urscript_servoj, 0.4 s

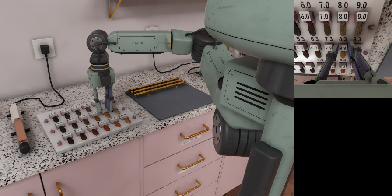R joints 40 105 -88 97 -74 90 57, 738 90 41, -1 0 -100, 0 -100 0, 28. Torso joints 566. Base. Camera 0 416 476, 73 -52 -45, -58 -82 1
servoj([0.6919, 1.8318, -1.5409, 1.6848, -1.3002, 1.5715, 0.9971])
rq_move(196)
set_torso([0.566])
set_base([0.000, 0.000, 0.0000])

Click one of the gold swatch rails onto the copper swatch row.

servoj([0.7095, 1.8560, -1.5192, 1.6724, -1.2737, 1.5930, 1.0131])
rq_move(213)
set_base([0.000, 0.000, 0.0001])
